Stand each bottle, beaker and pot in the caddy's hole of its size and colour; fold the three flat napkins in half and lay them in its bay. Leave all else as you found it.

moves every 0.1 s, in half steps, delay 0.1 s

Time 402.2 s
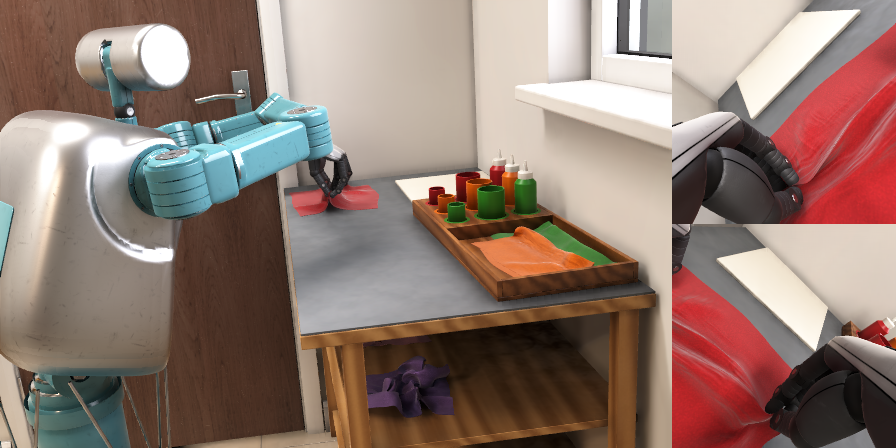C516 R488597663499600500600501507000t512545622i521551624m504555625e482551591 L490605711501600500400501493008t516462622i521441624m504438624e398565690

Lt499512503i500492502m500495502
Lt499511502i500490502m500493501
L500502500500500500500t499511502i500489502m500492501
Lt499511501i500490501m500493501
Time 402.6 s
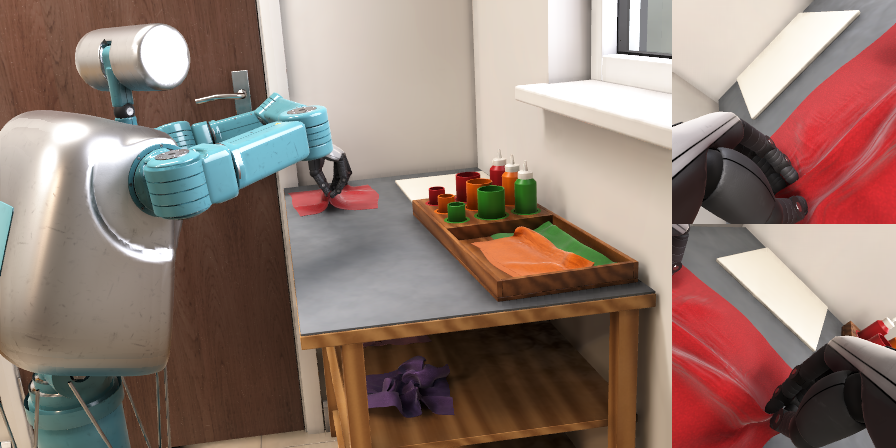C516 R487597663499600500600501507000t512545622i521551624m504555625e482551591 L489605711501600500400501493020t515469623i521435625m504433625e397565690

Lt500509501i500492501m500495501
Lt500508501m500499500
hold
Lt500505501m500501500
Li501499500m500502500
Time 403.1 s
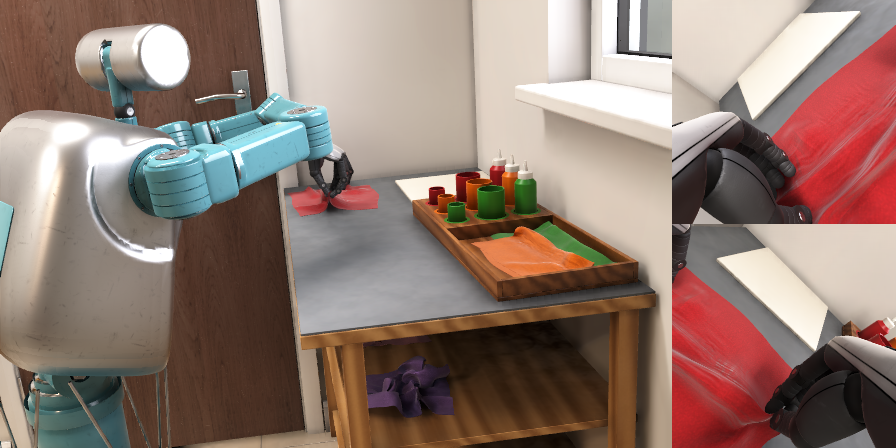C516 R488597663499600500600501507000t512545622i521551624m504555625e482551591 L490605711502600500400502493031t515475624i521428626m504431625e397565690

Lt500504501i501500500
Lt500503501i500502500m500502500
Li500504500
hold
L500504502t501502501
L500498502500500502500
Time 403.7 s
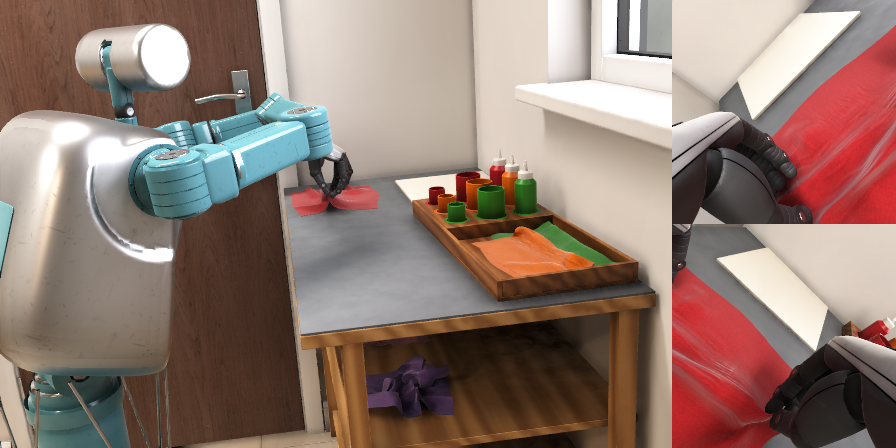C516 R488597663499600500600501507000t512545622i521551624m504555625e482551591 L490604711501600500400501493028t515475625i522432626m504433625e398565690

L498492502498500504500t501507501i500496500m500495500
L496484500t500508500
L494478499t500503499
L488484499t499499499
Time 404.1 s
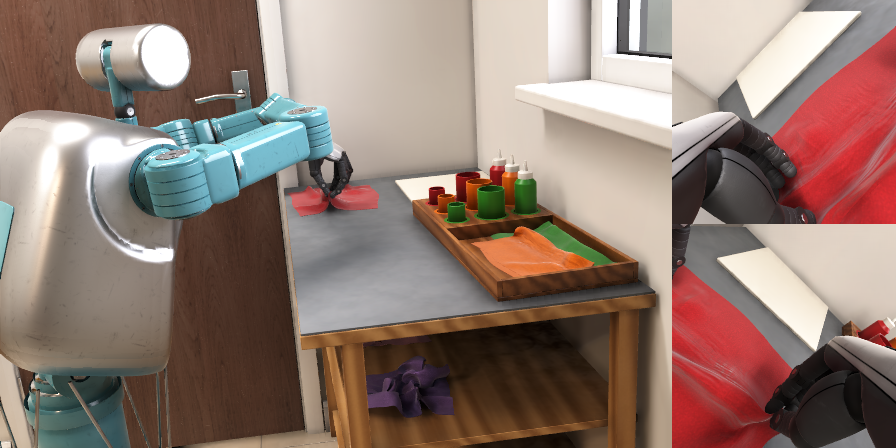C516 R488597663499600500600501507000t512545622i521551624m504555625e482551591 L489602711499600500400499493038t516482625i522429626m504429625e398563690

L482492500t500497499
L478498498
L480502500t500499500
L486506499
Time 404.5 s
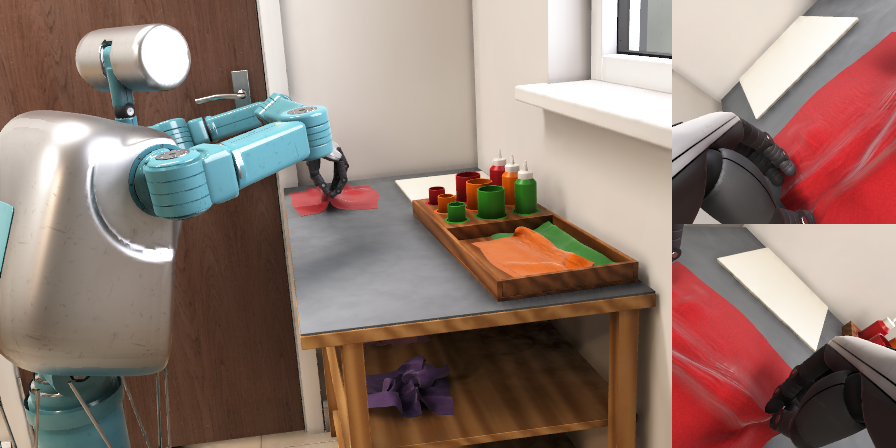C516 R488597663499600500600501507000t512545622i521551624m504555625e482551591 L485601711500600500400500493036t515479624i522428626m504428625e393564693

L490508499
L494508499
L498508500
hold
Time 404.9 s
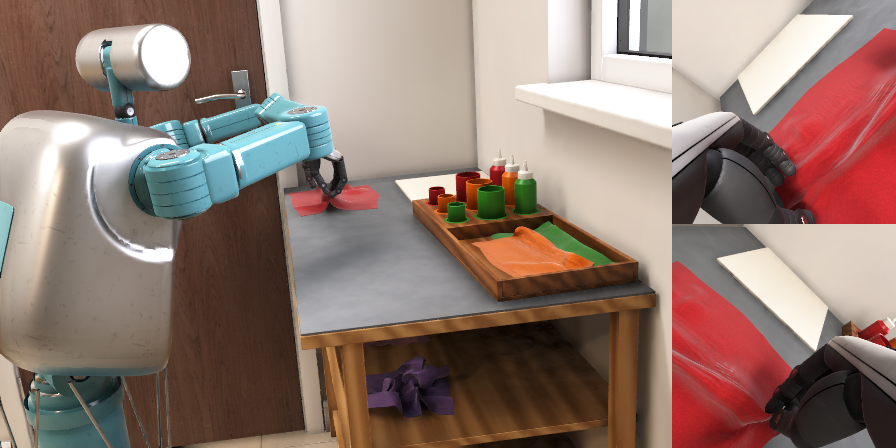C516 R488597663499600500600501507000t512545622i521551624m504555625e482551591 L483602711500600500400500493036t515479624i522428626m504428625e391565694

L500502500
hold
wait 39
L500502500
L500504500
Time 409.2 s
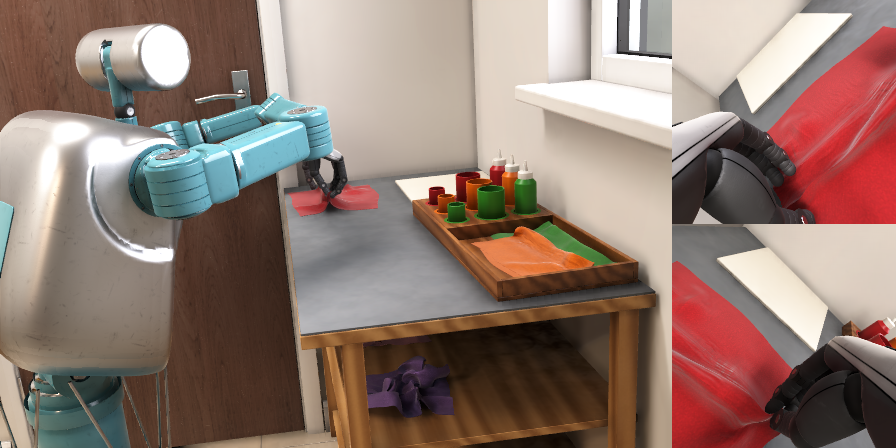C516 R488597663499600500600501507000t512545622i521551624m504555625e482551591 L483603711500600500400500493036t515479624i522428626m504428625e391565694

L500506500
L500506500
hold
L500502500
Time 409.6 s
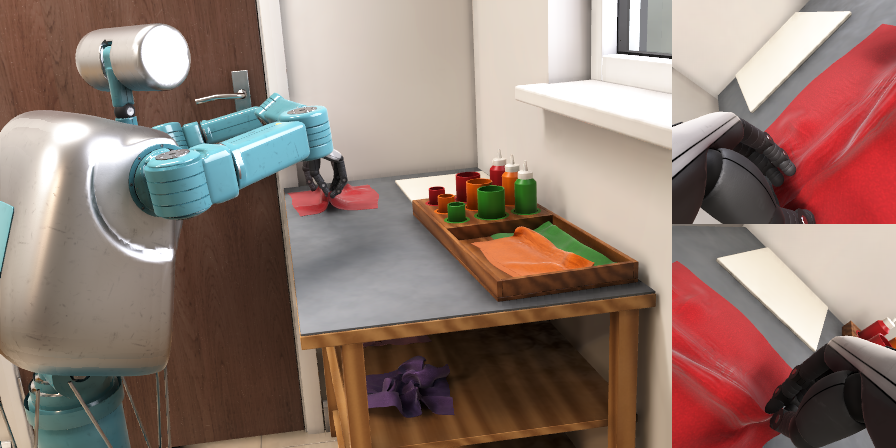C516 R488597663499600500600501507000t512545622i521551624m504555625e482551591 L483604711500600500400500493036t515479624i522428626m504428625e391566693

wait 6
L500502500
hold
L500504500
L500504500
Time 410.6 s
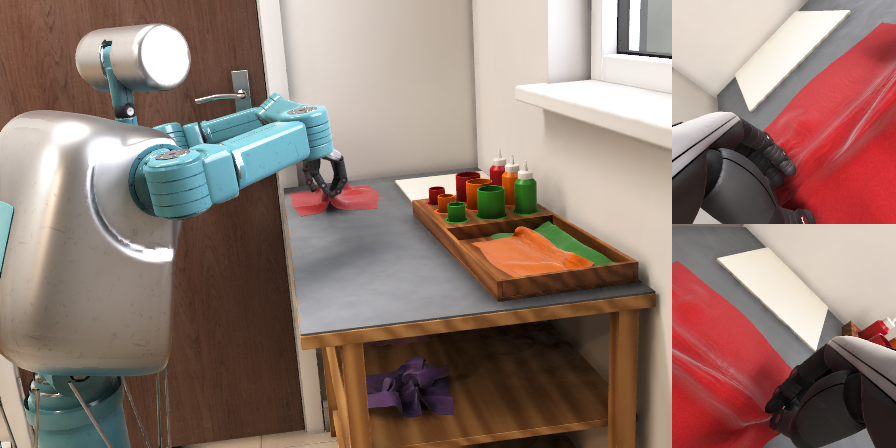C516 R488597663499600500600501507000t512545622i521551624m504555625e482551591 L483604711500600500400500493036t515479624i522428626m504428625e391566693

L500504500
L500504500t500498500i500502500m500502500
L498504500t500496499i499504499m500501499
Lt500498500i500503500m500501500
L496506500t500497499i500504499m500501500
L494504501t501487497i500511497m500504499
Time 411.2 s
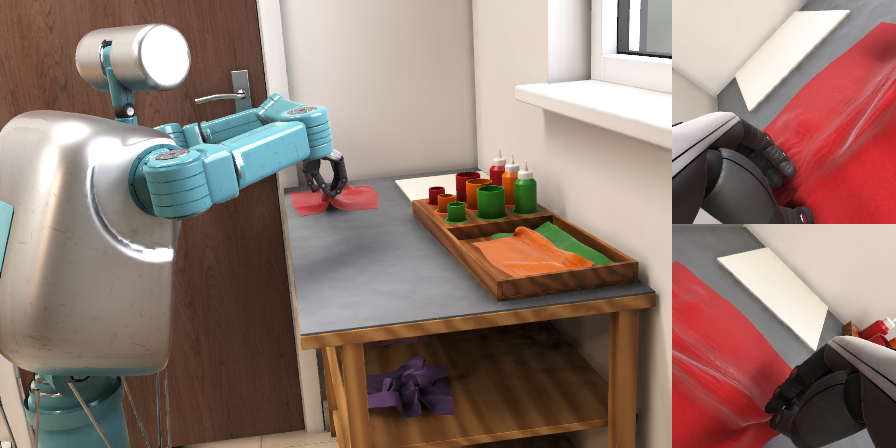C516 R488597663499600500600501507000t512545622i521551624m504555625e482551591 L483605711500600500400500493032t516476624i521429626m504429625e391566694

Lt502475492i499519494m500509497
L496504500t503471489i499520493m500511496
L496502498t502479491i499514495m500510497
L496502498t501485494i499511497m500507499
